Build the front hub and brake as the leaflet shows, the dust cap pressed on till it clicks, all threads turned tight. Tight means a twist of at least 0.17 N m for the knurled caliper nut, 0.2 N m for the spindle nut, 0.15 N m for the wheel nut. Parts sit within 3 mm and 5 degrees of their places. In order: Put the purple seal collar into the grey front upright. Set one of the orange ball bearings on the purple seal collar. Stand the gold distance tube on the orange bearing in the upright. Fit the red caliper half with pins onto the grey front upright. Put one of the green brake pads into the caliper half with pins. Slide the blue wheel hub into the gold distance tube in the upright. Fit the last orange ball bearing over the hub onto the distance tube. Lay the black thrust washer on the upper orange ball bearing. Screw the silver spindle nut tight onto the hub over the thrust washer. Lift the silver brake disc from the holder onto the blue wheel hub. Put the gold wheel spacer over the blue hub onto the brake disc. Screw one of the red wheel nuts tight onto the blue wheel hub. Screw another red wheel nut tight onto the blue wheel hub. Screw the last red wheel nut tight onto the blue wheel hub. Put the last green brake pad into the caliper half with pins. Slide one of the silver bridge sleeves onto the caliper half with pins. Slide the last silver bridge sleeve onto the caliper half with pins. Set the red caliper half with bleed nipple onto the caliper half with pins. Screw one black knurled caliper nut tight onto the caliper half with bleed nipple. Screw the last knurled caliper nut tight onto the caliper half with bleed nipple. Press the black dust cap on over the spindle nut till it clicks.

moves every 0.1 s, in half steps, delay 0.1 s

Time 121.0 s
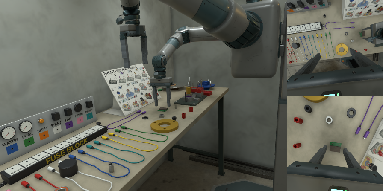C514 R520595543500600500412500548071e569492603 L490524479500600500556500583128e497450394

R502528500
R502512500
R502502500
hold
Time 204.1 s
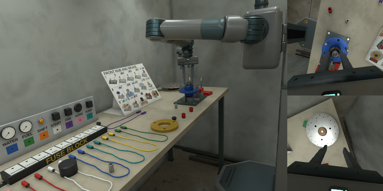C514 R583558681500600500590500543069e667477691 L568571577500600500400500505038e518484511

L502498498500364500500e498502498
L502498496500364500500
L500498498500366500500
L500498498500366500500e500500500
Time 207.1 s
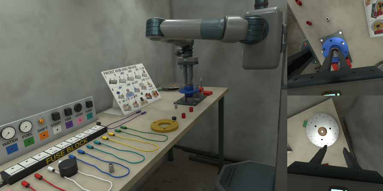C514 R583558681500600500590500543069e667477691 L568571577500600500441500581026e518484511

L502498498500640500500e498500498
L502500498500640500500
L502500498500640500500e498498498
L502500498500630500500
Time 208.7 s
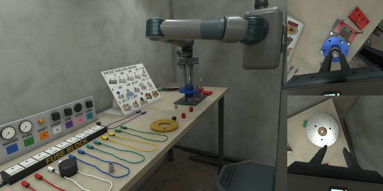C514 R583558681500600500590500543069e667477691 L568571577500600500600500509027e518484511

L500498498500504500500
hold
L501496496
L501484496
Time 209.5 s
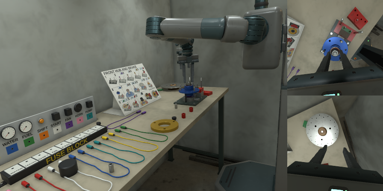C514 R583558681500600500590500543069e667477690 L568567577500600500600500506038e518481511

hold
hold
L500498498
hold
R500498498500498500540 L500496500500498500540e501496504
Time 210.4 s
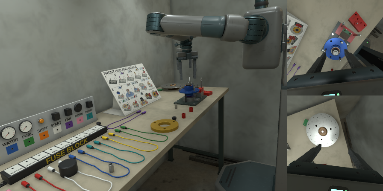C514 R582559682499600501585500552118e666477691 L567562579500600499599500515093e519478511

R488530533509430509500 L479494574500428500500
R486532534509424509500 L478498582500422500500e516498552
R486532534507422511500 L475498584502420502500e519496557
R484532534506422513500 L475498584504418502500e521496557
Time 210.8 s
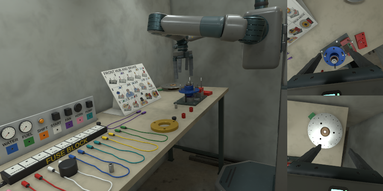C514 R580565688493600505556500583118e668481692 L563561592501600498583500556118e521477519

R484532532504422513500 L475500584504418502500
R482532532504422513500 L476504582502418502500
R484532530502422514500 L474510581502420502500
R484532530500422514500 L474518581502420500500
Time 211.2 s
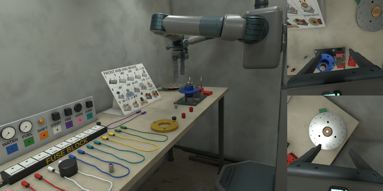C514 R577571694484599501511500599118e671487693 L558561608500600499545501589118e525476530

R484532528498420514500e496538501 L476526582502420500500
R485532526498420514500e488538498 L476532582502418500500
R485532526496420514500e478538495 L475538584502420502500
R487532525494422513500 L476544582502420500500
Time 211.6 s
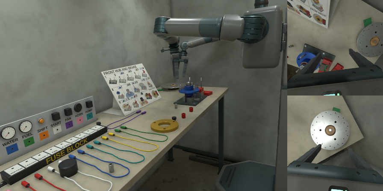C514 R574577700478597490462501593118e672493693 L553566623501600499497501600118e530480541

R487528525495426511500 L475544584502420498500
R491526521495432509500 L477546584507418493500
R494520515495444507500 L481546586512418483500
R497514510495460505500 L481544588521420476500
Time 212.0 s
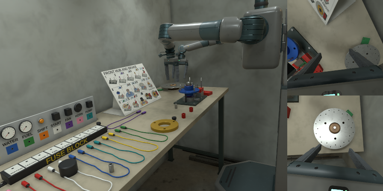C514 R572583705479595476426501568118e666500692 L549575638504600501449501586118e537488553

R498506504498478504500 L481542588530424474500e507562509
L482538580531430476500
L484528566531442482500
R502498496 L488520547524458487500
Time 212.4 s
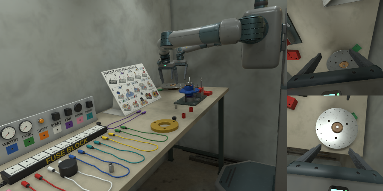C514 R571584706480594471418500557118e661503691 L546582654514597521416501554118e539498556

L493508527517476494500
L499502510
hold
hold
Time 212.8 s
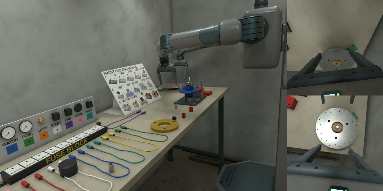C514 R571585706480594472418500557118e661503691 L544585659514594531409500541118e538502554

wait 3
R501496496
hold
hold
R501498496 L501500496
R502512496 L502512496
R503528494 L502530496
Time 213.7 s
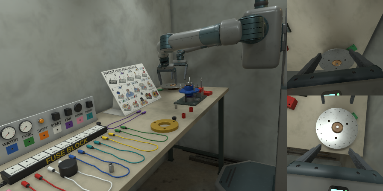C514 R571584706480594472418500557118e661503691 L544585659514594531409500541118e537502554

R502546496 L504548497
R501556496 L502558496
R501554496 L504554499
R499544492 L504544501500500500500
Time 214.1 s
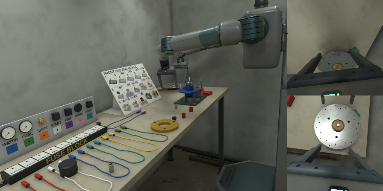C514 R571592706480594472418500557118e660507690 L544592659514594531409500541118e538506555

R495524489 L505524505
R492508483 L507510509
R490498483 L508500513500500500500
R490496483 L508498513
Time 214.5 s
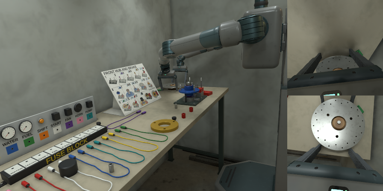C514 R571598704480594472418500557118e659511689 L545598660514594531409500541118e541511557

hold
R495496489 L503496504
R495496489500498500500
hold
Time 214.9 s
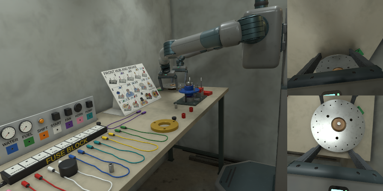C514 R570598704481594472418500557118e658511689 L546598661514594530409500542119e542511558

hold
R495482489 L503480504
R495464489 L503462504
R496438487 L503436504
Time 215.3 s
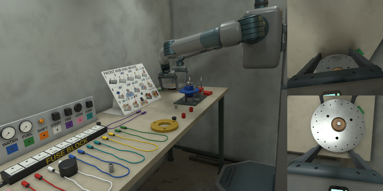C514 R570598704481594472418500557118e658510689 L546598661514594530409500542119e542511558

R498416484 L506414499
R500404468 L510402483
R500402450 L510400465
R501412426e523454509 L511412443
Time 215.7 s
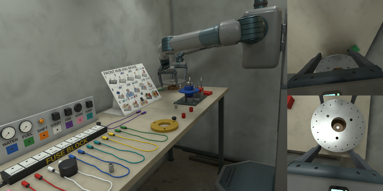C514 R570587703482594473418501557118e661505690 L546588660514595530409500542119e539504556

R504426408 L514426425
R505436396 L515436413e451446425
R506440392 L516438409
R506440392 L516438409
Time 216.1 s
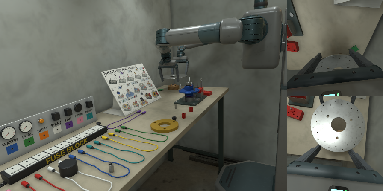C514 R571575690482595473418501558118e667497692 L547576648513595530409499542119e530493544

R506442392 L518440408
R506444392 L518442408
R506446390 L518446408
R506452388 L516450405
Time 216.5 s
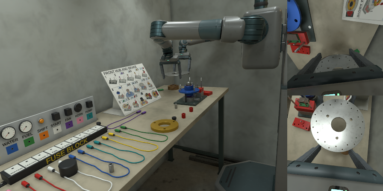C514 R573567673482595473418501558118e670492693 L549567631513594530409499541119e523484529

R506458386 L516456403
R507466384e484480496 L517464399
R507472382 L517472399
R509478380 L519480398
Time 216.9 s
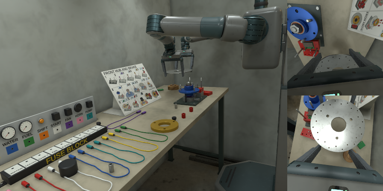C514 R575561658482595473418501558118e670488693 L550562616513594530409499541119e519478513

R509484380 L517484397e488492408
R509488380498496504500 L517488397e492490406
R507490382 L517490397
R509490382 L519490398
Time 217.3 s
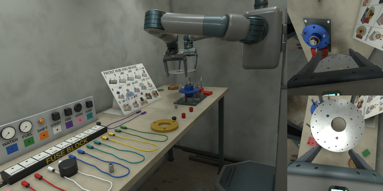C514 R577559637482595473419501558118e666486692 L553559594513594530409499541119e517476496

R507490382 L519490400
R509490382e438488480 L517492397
R509492382e434486478 L517494399
R509494382 L519494400
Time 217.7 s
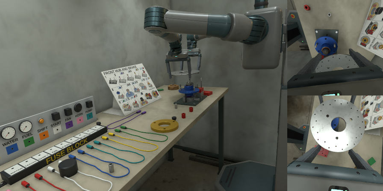C514 R579559618482595473418501558118e657484689 L555559576513594530409499541119e517476478

R508500386 L518498404
R506516408 L516514425
R504532434 L512532451
R501540462 L511540479e502526484
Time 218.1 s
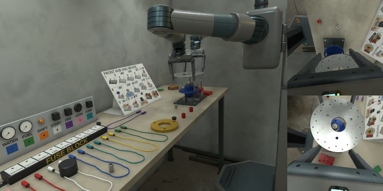C514 R581561600482595474418500558118e645483684 L557561558513594530409499541119e520479460

R501534480 L508536497
R499518490 L509518507
L509504507
hold
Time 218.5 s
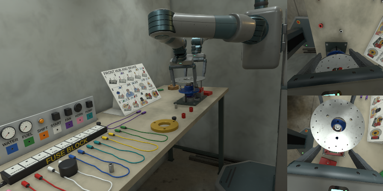C514 R581568597482595473418501558118e641488683 L557568554514594530409500541119e520484457

hold
hold
hold
R499498492 L507496509
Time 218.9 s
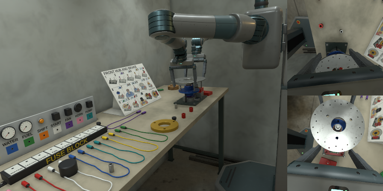C514 R581568597482595473418501558118e641488683 L557569554513594530409500541119e520484457

R501502492499498506500 L507500509504502501500
R501504492499498508500 L509502509506502503500
R501506492499498508500 L509504509
R501514492 L509512509504502501500
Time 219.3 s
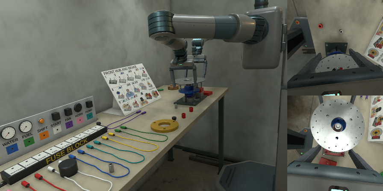C514 R582570597480594474419499558118e641489683 L557570554512594530409499541119e520485457

R499522492e494516497 L507520509
R499522492 L507520509
R497516490 L507516507
R499516490 L507516507
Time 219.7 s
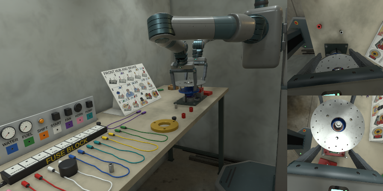C514 R582575597480594474419499558118e641491683 L557574555512595530409498542119e519487458

R499516490 L507518507
R499520492 L507520509
R499524492 L507522509
R499524492 L507524509
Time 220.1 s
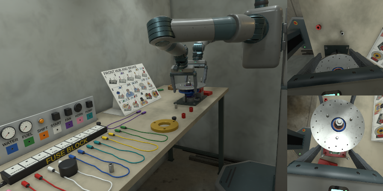C514 R582579597480594474419499558118e641495683 L557579555512595530409498542119e519490459

R499522492 L507522507
R499520492 L507518507
R497514492 L507512507
R499506492499496504500 L507504507
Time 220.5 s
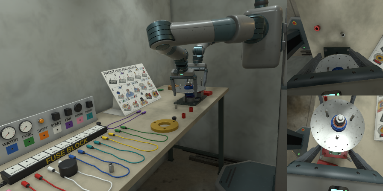C514 R582584597480594474419499558118e641499683 L557584555512594530409498542119e518493460

L507498507
hold
hold
R504498499 L502496498
R509494505 L497494490
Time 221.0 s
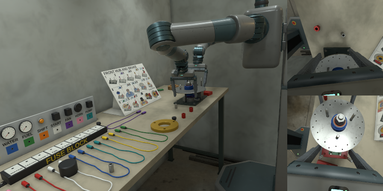C514 R582585597479594474419498558118e641500683 L557585555512594531409498542119e518494460

R513476510 L494480483
R511454509 L494462483
R507424505 L497432490
R504404502e512432503 L501408496e506444483
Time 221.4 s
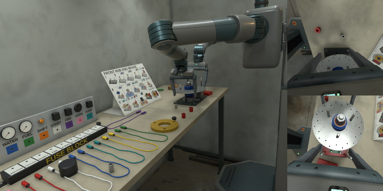C514 R583582598478594473418498557118e644498684 L556582553513594532409498542118e520493455

R502394502e512424503 L502392498
R502398500e508430499 L502394498
R502418498e510446501 L504410501
R502438498e506460499 L504434501
